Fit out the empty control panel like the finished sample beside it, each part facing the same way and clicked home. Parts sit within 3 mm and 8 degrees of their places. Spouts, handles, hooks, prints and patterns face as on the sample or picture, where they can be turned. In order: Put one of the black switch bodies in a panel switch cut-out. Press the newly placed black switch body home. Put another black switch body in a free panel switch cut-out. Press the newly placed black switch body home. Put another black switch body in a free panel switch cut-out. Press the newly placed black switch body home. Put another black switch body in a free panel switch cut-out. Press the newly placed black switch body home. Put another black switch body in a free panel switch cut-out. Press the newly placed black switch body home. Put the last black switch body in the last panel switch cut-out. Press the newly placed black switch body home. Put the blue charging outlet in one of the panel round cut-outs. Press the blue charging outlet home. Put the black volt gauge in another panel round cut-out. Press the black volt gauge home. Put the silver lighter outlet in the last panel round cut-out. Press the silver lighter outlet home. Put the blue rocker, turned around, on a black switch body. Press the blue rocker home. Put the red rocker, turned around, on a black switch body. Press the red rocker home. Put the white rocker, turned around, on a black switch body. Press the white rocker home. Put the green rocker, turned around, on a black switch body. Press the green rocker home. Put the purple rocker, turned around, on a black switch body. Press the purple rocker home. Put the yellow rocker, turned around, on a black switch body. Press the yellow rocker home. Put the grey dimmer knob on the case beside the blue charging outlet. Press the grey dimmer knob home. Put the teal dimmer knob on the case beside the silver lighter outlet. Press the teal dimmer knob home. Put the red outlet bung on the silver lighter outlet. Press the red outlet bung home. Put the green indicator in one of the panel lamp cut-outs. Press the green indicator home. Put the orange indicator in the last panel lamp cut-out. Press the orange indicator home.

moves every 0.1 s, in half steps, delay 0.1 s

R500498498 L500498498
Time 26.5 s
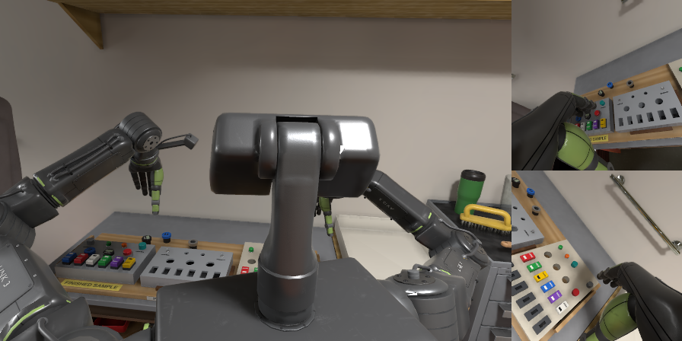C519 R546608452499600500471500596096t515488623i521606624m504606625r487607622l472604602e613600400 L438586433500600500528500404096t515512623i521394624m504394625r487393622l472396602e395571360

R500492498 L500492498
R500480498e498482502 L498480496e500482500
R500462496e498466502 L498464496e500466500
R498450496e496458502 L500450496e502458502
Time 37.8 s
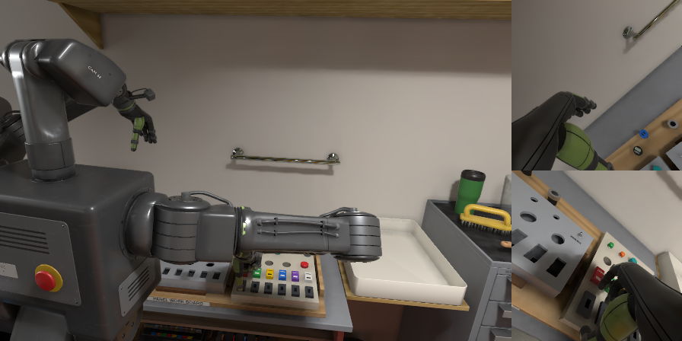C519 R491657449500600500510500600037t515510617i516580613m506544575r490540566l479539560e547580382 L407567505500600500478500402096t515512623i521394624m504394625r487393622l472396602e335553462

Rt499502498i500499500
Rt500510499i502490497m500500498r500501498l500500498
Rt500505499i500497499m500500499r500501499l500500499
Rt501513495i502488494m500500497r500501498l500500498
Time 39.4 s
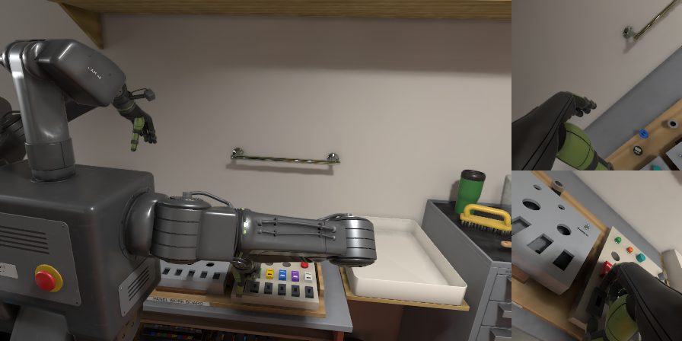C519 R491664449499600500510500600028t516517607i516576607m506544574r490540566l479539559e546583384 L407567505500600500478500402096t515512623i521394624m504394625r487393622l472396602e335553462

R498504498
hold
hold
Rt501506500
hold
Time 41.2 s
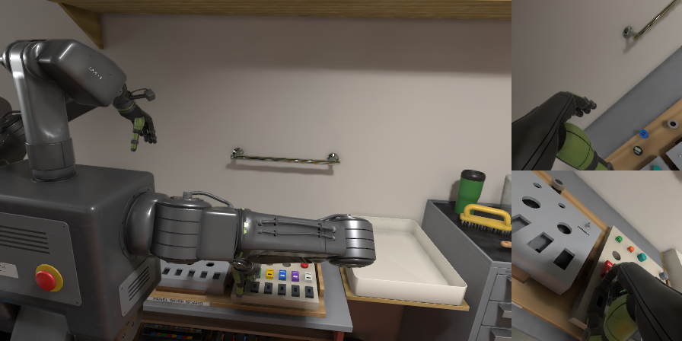C519 R491664449499600500510500599022t517523606i517575607m506544567r491540560l479540554e546584384 L407567505500600500478500402096t515512623i521394624m504394625r487393622l472396602e335553462

R498496496m500500497r500501498
R498488496
R498478496m500501498r500501499l500501499
R498462496r500501499
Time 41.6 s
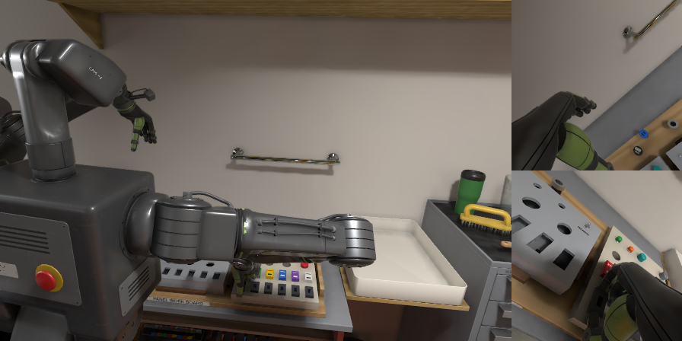C519 R491664449499600500510500599022t517523606i517575607m506544563r490541557l479541552e546583384 L407567505500600500478500402096t515512623i521394624m504394625r487393622l472396602e335553462

R494452497
R478450502r499501499
R456456508t501507498i501492498r499501499
R425470516e478510576
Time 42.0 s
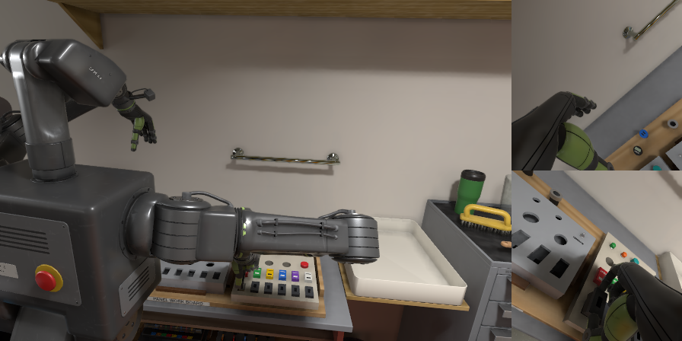C519 R489655449499600500510500599023t516522606i517574607m506545562r490542556l478542551e547581383 L407567505500600500478500402096t515512623i521394624m504394625r487393622l472396602e335553462

R400486523r500501500e461522608
R388494524e444530619
R383496522e430534616
R381498522502500502500e417536607
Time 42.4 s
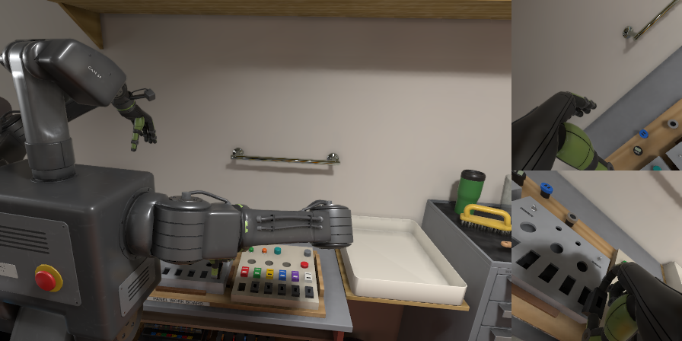C519 R469651453500600500510500600023t517522606i517574607m506545562r490543556l478542551e539585404 L407567505500600500478500402096t515512623i521394624m504394625r487393622l472396602e335553462

R383498520e408534596
R385498520e401528587
R385498522500498500500
R391500521
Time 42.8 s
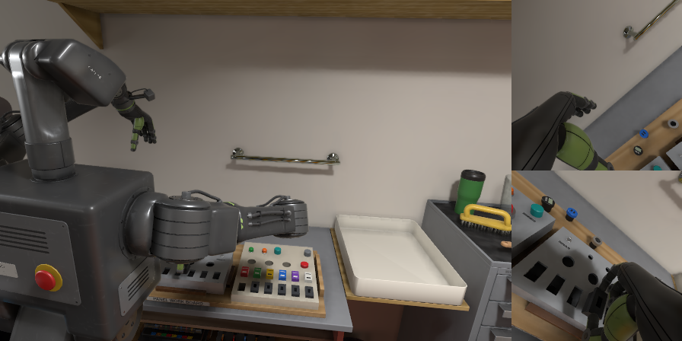C519 R444651458499600500510500600023t517522606i517574607m506545562r490543556l478542551e518592425 L407567505500600500478500402096t515512623i521394624m504394625r487393622l472396602e335553462

R403500518e408518546
R427502512e428512530
R454502506e455508516
R480502502e478504506
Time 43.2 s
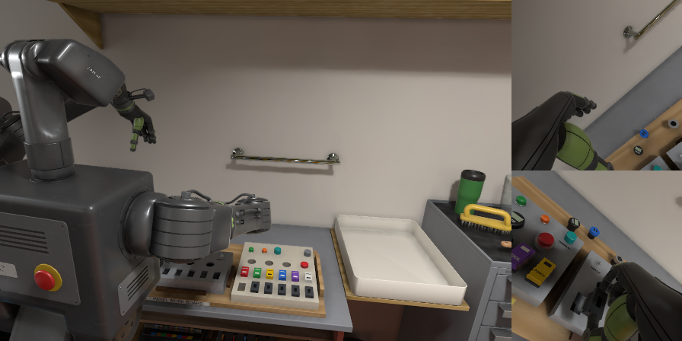C519 R423652462499600500509500600023t517522606i517574607m506545562r490543556l478542551e498596435 L407567505500600500478500402096t515512623i521394624m504394625r487393622l472396602e335553462

hold
R502498498
hold
hold
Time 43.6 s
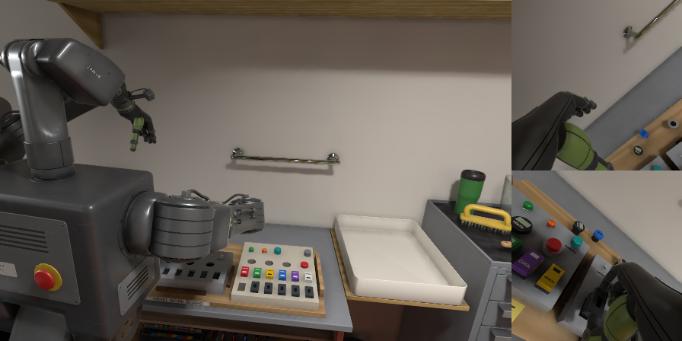C519 R420652462499600500509500600023t517522606i517574607m506545562r490543556l478542551e495597436 L407567505500600500478500402096t515512623i521394624m504394625r487393622l472396602e335553462

hold
R502498498
R504498498
hold
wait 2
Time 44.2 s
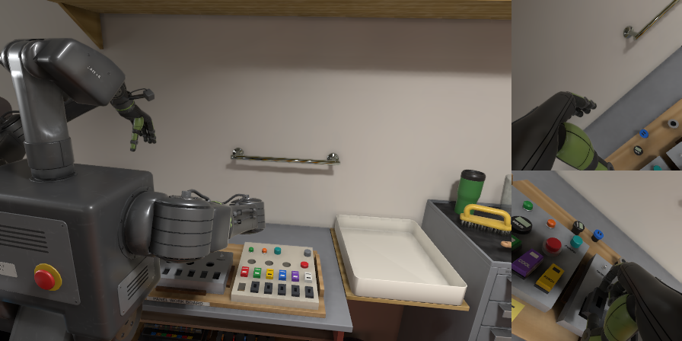C519 R420652462499600500509500600023t517522606i517574607m506545562r490543556l478542551e496597436 L407567505500600500478500402096t515512623i521394624m504394625r487393622l472396602e335553462

R502502498498500496500
R502508498498500494500
R502510498
R502510498500500498500
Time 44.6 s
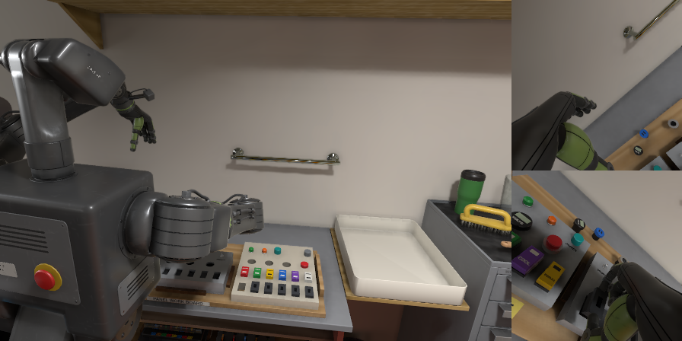C519 R420654462502600499509501600023t517522606i517574607m506545562r490543556l478542551e495597436 L407567505500600500478500402096t515512623i521394624m504394625r487393622l472396602e335553462

R502508498
R502508498
hold
hold
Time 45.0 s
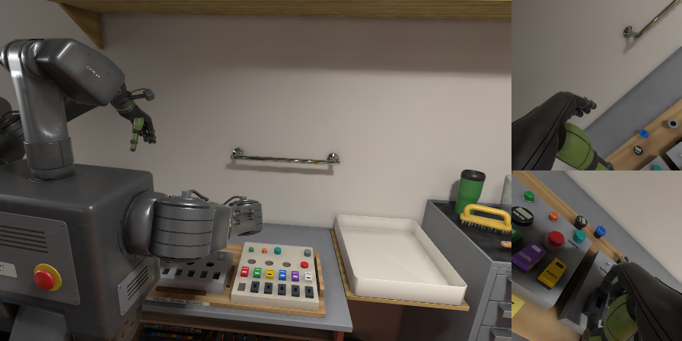C519 R420656462502600499509501600023t517522606i517574607m506545562r490543556l478542551e494598436 L407567505500600500478500402096t515512623i521394624m504394625r487393622l472396602e335553462

R502498498
hold
R502500498
R502508498
R502516498
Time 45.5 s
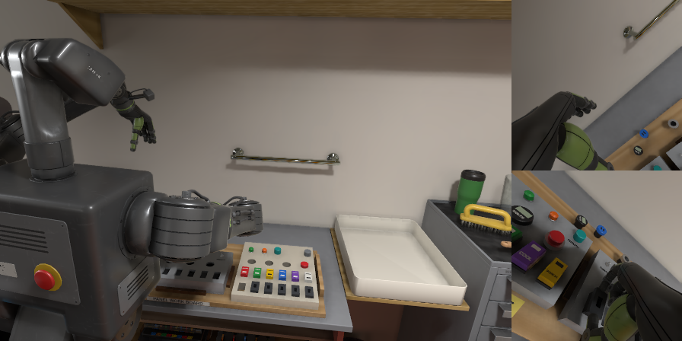C519 R420656462502600499509501600023t517521606i517573607m506545562r490543556l478542551e494599436 L407567505500600500478500402096t515512623i521394624m504394625r487393622l472396602e335553462

R500516498
R500514498
hold
hold
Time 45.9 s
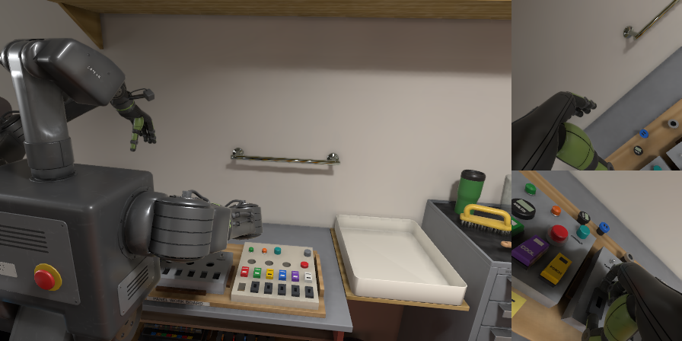C519 R420660462502600499509501600023t517521606i517573607m506545562r490543556l478542551e494601435 L407567505500600500478500402096t515512623i521394624m504394625r487393622l472396602e335553462

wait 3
R502500498t500504499i501496499
Rt500499500i500499500
Rt500498500i500502500
Rt498497500i499504500
hold
Rt500498500i500501500
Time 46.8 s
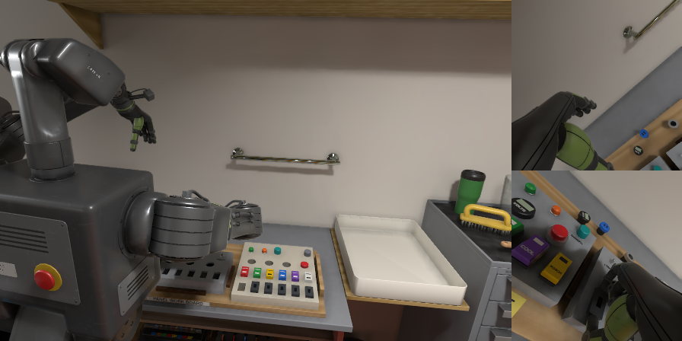C519 R420660462502600499509501600027t516519606i516576607m506545562r490543556l478542551e494601435 L407567505500600500478500402096t515512623i521394624m504394625r487393622l472396602e335553462

Rm500499502r500499502l500499501
R502496498
R502490498t500499500l500500501
R502480498m500500503r500500502l501500502
R503480508500500502500m500500506l500500503
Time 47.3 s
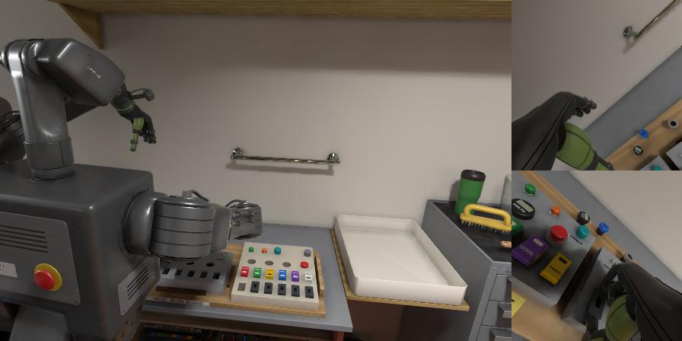C519 R420659462502600499509501600028t516517606i517577607m506544564r490542558l478541552e494600435 L407567505500600500478500402096t515512623i521394624m504394625r487393622l472396602e335553462

R502486526502500504500m500500506r500500502l500499503e508484505
R505494532502500504500m500500506r500500502l500500503
R504502522502500504500m500500504r500497504
R503510510m500500503r500498504
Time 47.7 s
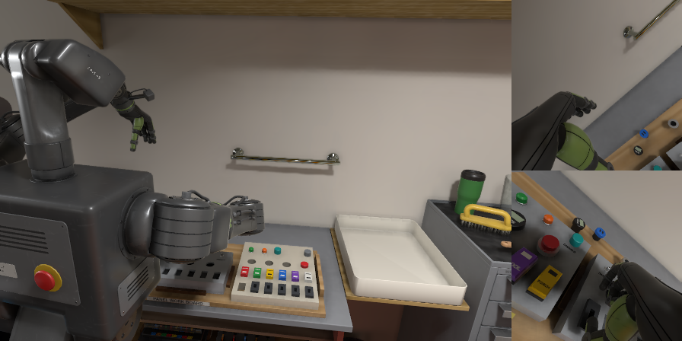C519 R421657467500600500509500600028t516517606i517577607m506544572r490542561l478540556e495598436 L407567505500600500478500402096t515512623i521394624m504394625r487393622l472396602e335553462

R502516502l500500502
R502518498r500500502
R502522496t500499500
R504528496r500500501l501499501
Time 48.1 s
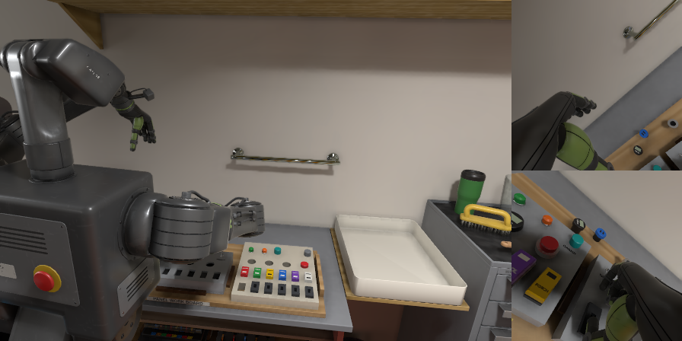C519 R420658468499600500509500600028t515518606i517577607m506544574r490540565l478540558e496599435 L407567504500600500478500402096t515512623i521394624m504394625r487393622l472396602e335553462

R504530498t501498501l501499501
R506532498t502498501
hold
Rt503498501
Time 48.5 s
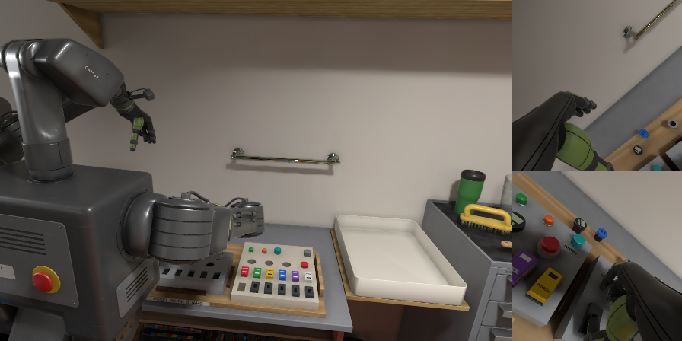C519 R420659468498600499509501600028t514518606i517577607m506544574r490540566l479540559e495599435 L407567504500600500478500402096t515512623i521394624m504394625r487393622l472396602e335553462

Rt504497501
hold
R506520496
R506498496t504497501
R517484493e518488498
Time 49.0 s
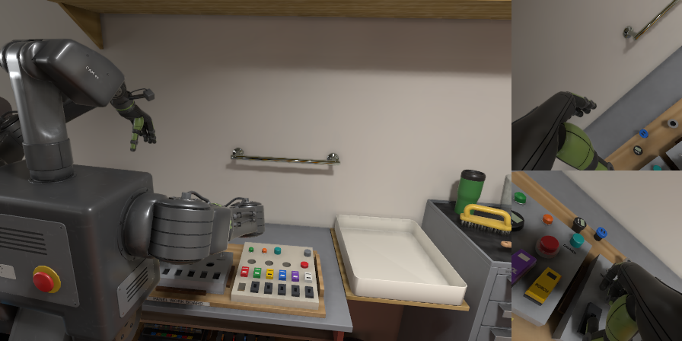C519 R421658468499600498509502600028t516517606i517577607m506544574r490540566l479540559e495599435 L407567505500600500478500402096t515512623i521394624m504394625r487393622l472396602e335553462

R541478485t502498501e541480490
R570480476t499501500e570482474
R596488470t498502499e591484456
R608496469e600480443
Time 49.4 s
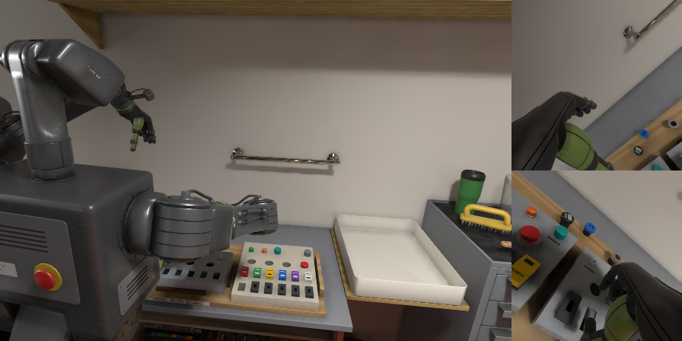C519 R432655465499600500509500600030t518515607i517577607m506544574r490540566l479540559e504596433 L407567505500600500478500402096t515512623i521394624m504394625r487393622l472396602e335553462

R610498471e599476433
R608498471t499500500e592472426
R610498469e589470414
R608496469e582468405
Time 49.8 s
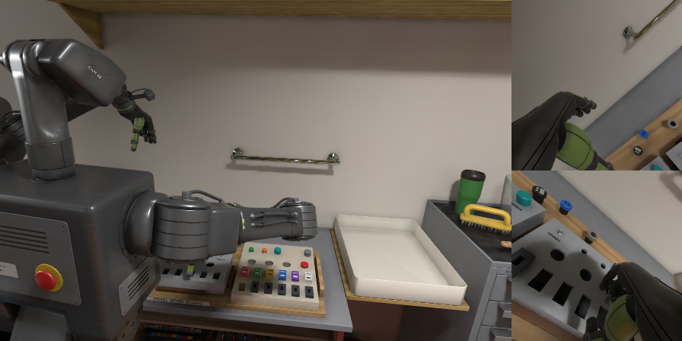C519 R456655460499600501509500600029t516517607i517577607m506544574r490540566l479540559e526591419 L407567505500600500478500402096t515512623i521394624m504394625r487393622l472396602e335553462

R610498469e572466398
R610498471e561462394
R608498471
R604500471
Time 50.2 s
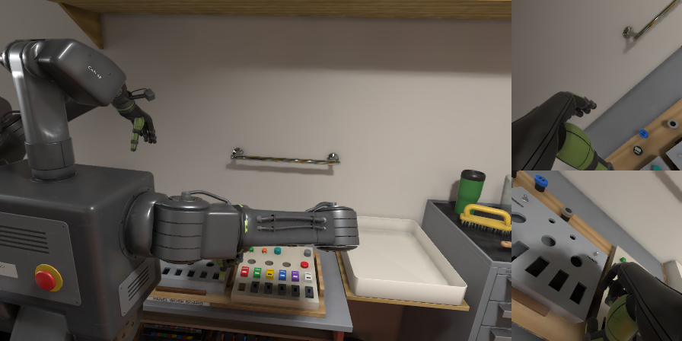C519 R480655454499600501509499600029t516517607i517577607m506544574r490540566l479540559e542583396 L407567505500600500478500402096t515512623i521394624m504394625r487393622l472396602e335553462

R596508472
R576516478
R547522486
R520520494
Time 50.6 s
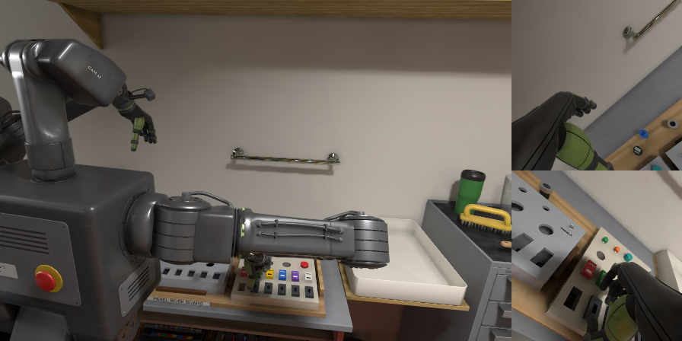C519 R499658449499600501509499600029t516517607i517577607m506544574r490540566l479540559e549578375 L407567505500600500478500402096t515512623i521394624m504394625r487393622l472396602e335553462

R506508498
hold
hold
hold
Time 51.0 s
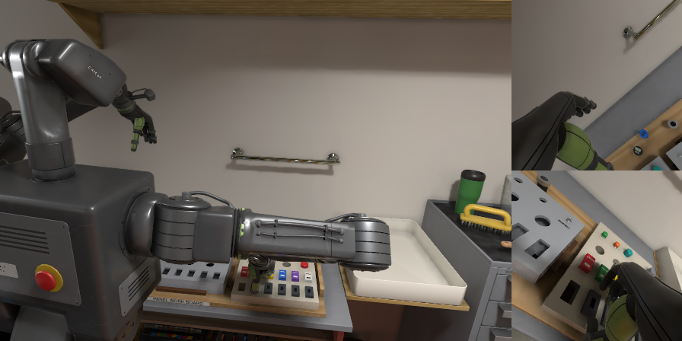C519 R501660449499600501509500600029t516517607i517577607m506544574r490540566l479540559e549578374 L407567505500600500478500402096t515512623i521394624m504394625r487393622l472396602e335553462

hold
hold
R494498501
hold
hold
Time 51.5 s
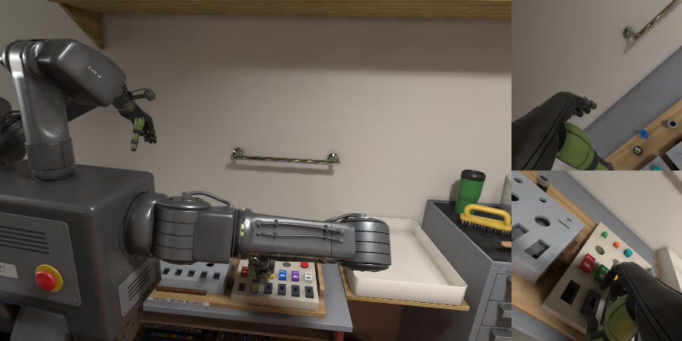C519 R501660449499600501509499600029t516517607i517577607m506544574r490540566l479540559e549578374 L407567505500600500478500402096t515512623i521394624m504394625r487393622l472396602e335553462

hold
R500508498
R502520498
R500522498
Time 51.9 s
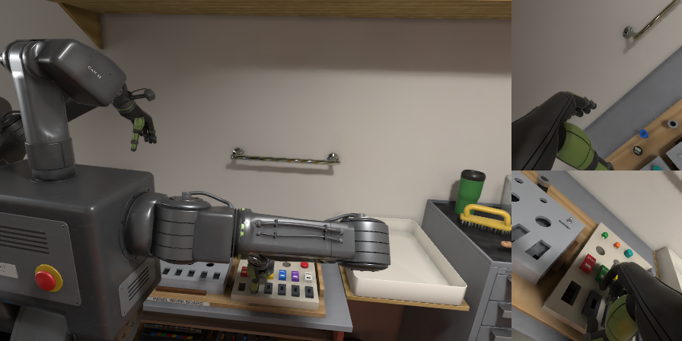C519 R501660449499600501509499600029t516517607i517577607m506544574r490540566l479540559e549579374 L407567505500600500478500402096t515512623i521394624m504394625r487393622l472396602e335553462

R498518498
R498510498
hold
hold
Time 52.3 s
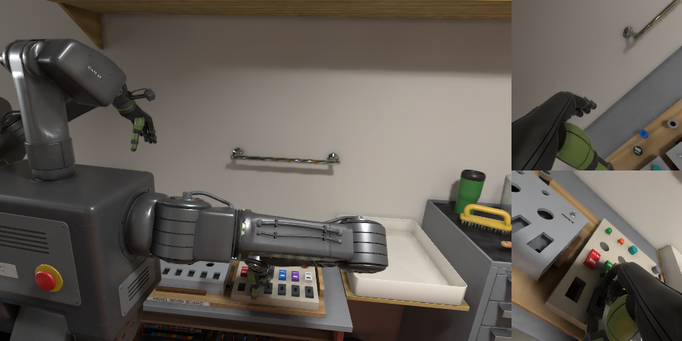C519 R501664449499600501509499600029t516517607i517577607m506544574r490540566l479540559e548580375 L407567505500600500478500402096t515512623i521394624m504394625r487393622l472396602e335553462

hold
Rt501505500i500495501
hold
Rt501505500i499500500
Rt500499500i500499500
Rt500501499i501497499
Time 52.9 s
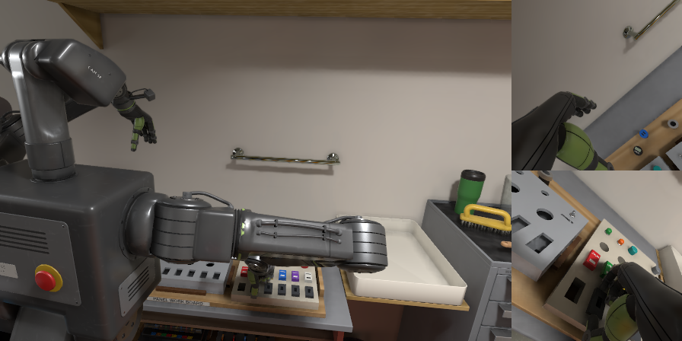C519 R501664449499600501509499600024t516520607i516574608m506544574r490540566l479540559e548580376 L407567505500600500478500402096t515512623i521394624m504394625r487393622l472396602e335553462

Rt500503499i501493499m500500497r500500498l500500498
Rt500506499i501492498r500500497l501500497
Rm500500497r500500497
Rm500500497r500500497l501501498
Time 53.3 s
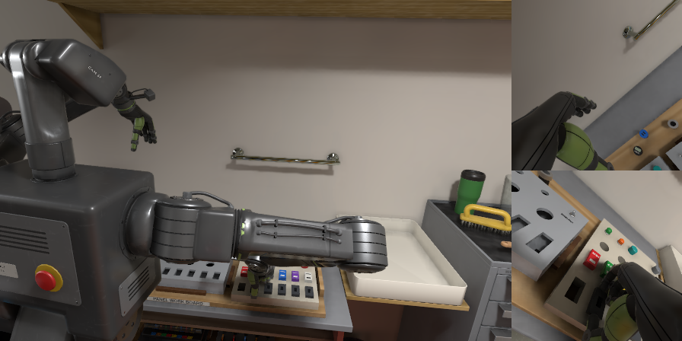C519 R501665449499600501509499600023t516521606i517573607m506544571r490540563l479540557e548581376 L407567505500600500478500402096t515512623i521394624m504394625r487393622l472396602e335553462

Rm500500497r500500497l500500498
Rm500500497l500500498
Ri501493498m500500497r500500497l500500498
hold
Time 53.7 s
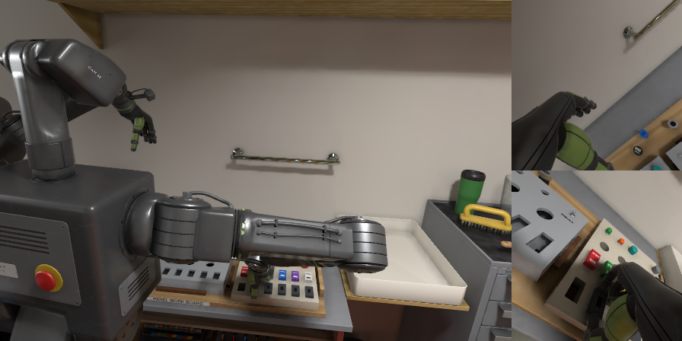C519 R501665449499600501509499600023t516521606i517573607m506544567r490539560l479540554e548581376 L407567505500600500478500402096t515512623i521394624m504394625r487393622l472396602e335553462

R500494496m500500497r500501498l500501498
R500484496
R500470496
R498456496m500501498r500501499l500501498
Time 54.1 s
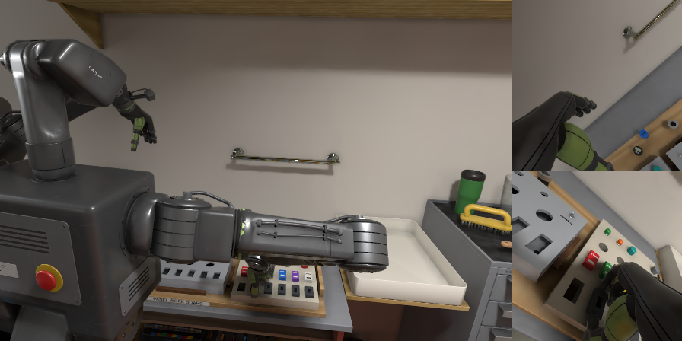C519 R501663449499600501509500600023t516521607i517573607m506544564r490540558l478541552e548580375 L407567505500600500478500402096t515512623i521394624m504394625r487393622l472396602e335553462

R486450499e502478502
R468452505e501486516
R441462513t501506498r499501499e494504547
R411480518e485516584
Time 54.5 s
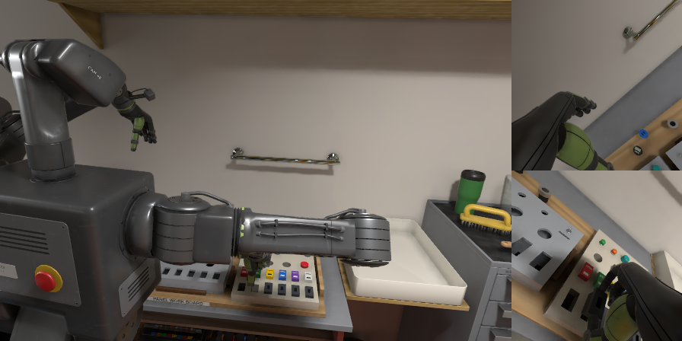C519 R497653449499600501509499600023t516521607i517573607m506545563r490541557l478542551e549577375 L407567504500600500478500402096t515512623i521394624m504394625r487393622l472396602e335553462

R391490521500498500500e471524611
R383496522r500502499
R381496522
R383496520
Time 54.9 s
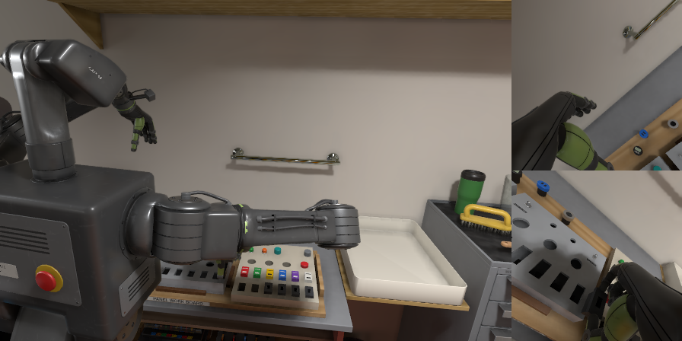C519 R473651454499600500508500600023t517521606i517573607m506545563r490543556l478542550e543582396 L407567505500600500478500402096t515512623i521394624m504394625r487393622l472396602e335553462

R383500520500498500500e419532609
R383500522e408526602
R385498520e403528588
R393500517e406526572
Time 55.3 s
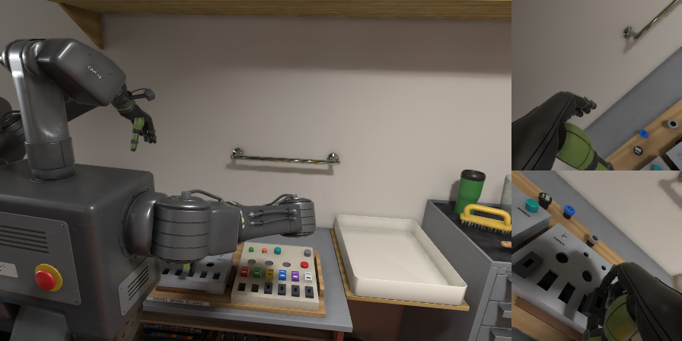C519 R448651458499600500508500600023t517521606i517573607m506545563r490543556l478542550e525589420 L407567505500600500478500402096t515512623i521394624m504394625r487393622l472396602e335553462

R413500515e422520551
R441502509e444512531
R466502503
R488502501
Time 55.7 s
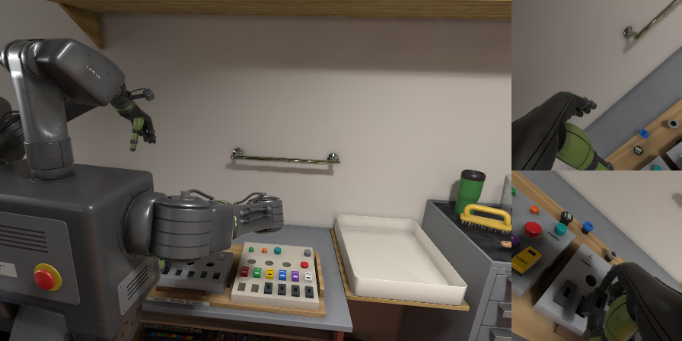C519 R431652461499600500508500600023t517521606i517573607m506545563r490543556l478542550e507594432 L407567505500600500478500402096t515512623i521394624m504394625r487393622l472396602e335553462

hold
hold
hold
hold
hold
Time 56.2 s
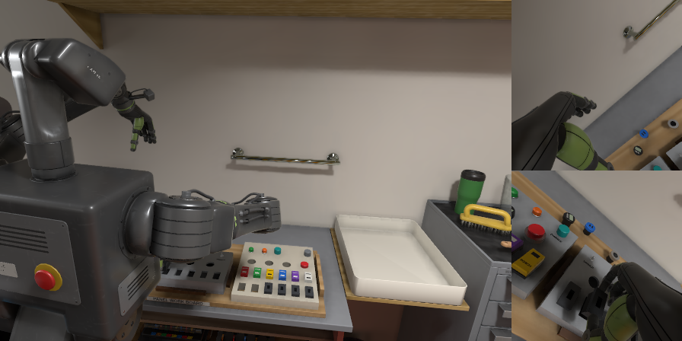C519 R430652461499600500507500600023t517521606i517573607m506545563r490543556l478542550e506594433 L407567505500600500478500402096t515512623i521394624m504394625r487393622l472396602e335553462

R504498498
hold
hold
hold
R502504498500500498500
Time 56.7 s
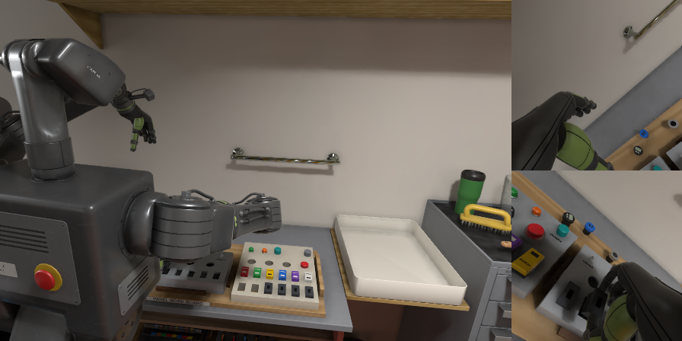C519 R430652461499600500507500600023t517521606i517573607m506545563r490543556l478542550e506594433 L407567505500600500478500402096t515512623i521394624m504394625r487393622l472396602e335553462

R502510498500500496500
R502512498500500496500
R500508498
R500508496
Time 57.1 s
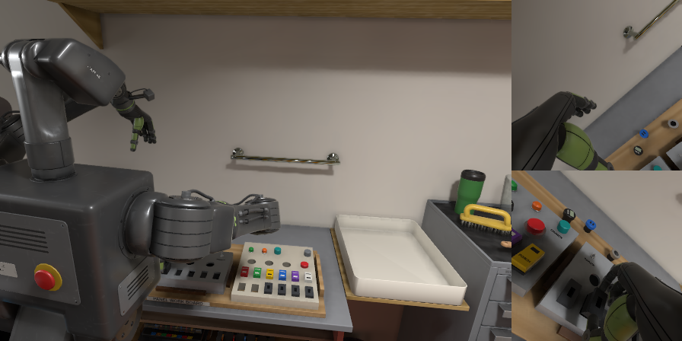C519 R431655461501600500507500600023t517521606i517573607m506545563r490543556l478542550e505595433 L407567505500600500478500402096t515512623i521394624m504394625r487393622l472396602e335553462

R502508496
R502504498
hold
hold
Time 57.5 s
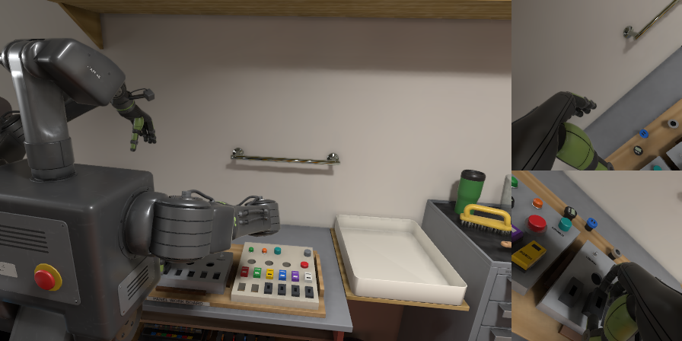C519 R431656461501600500507500600023t517521606i517573607m506545563r490543556l478542550e505596432 L407567505500600500478500402096t515512623i521394624m504394625r487393622l472396602e335553462

R500508498
R500516498
R502518498
R502514498
